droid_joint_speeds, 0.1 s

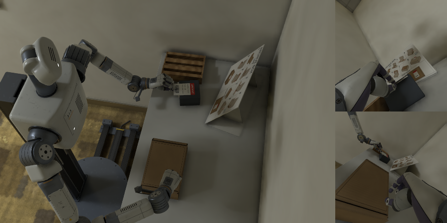R joints 36 37 -48 89 95 -55 -60, 525 -85 147, 5 30 -95, 16 94 31, 6, tips 15 31 125, 15 62 125, 6 44 74, -10 40 66, -21 39 59. L joints -25 43 -13 81 54 50 -9, 442 455 82, 89 8 -46, -45 -4 -89, 0, tips 15 -39 124, 17 -51 125, 6 -43 69, -10 -40 61, -21 -39 56. Torso joints 769. Camera 686 -720 1793, -13 51 -85, 98 20 -3

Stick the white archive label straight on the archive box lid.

[-0.01, 0.02, 0.00, 0.04, 0.00, 0.01, 0.01, 0.94, 0.000, 0.000, 0.000, 0.000, 0.000, 0.000, 0.000, 0.000, 0.000, 0.000, 0.000, 0.000, 0.000, 0.000, 0.000, -0.12, 0.00, 0.14, 0.17, -0.07, 0.34, 0.03, 1.00, 0.000, 0.000, 0.000, 0.000, 0.000, 0.000, 0.000, 0.000, 0.000, 0.000, 0.000, 0.000, 0.000, 0.000, 0.000, 0.000]
